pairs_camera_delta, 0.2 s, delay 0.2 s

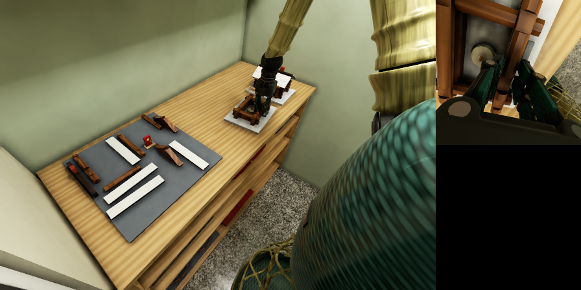R 211 -180 965, -3 69 72, 84 41 -36, 25. Base. Camera 639, 3 -69 -73

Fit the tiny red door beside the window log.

position x=-6 y=-12 z=-18 rotation rx=+0.0 ry=-0.8 rz=-0.9 | base forward=+0 left=+0 turn_left=+0.0
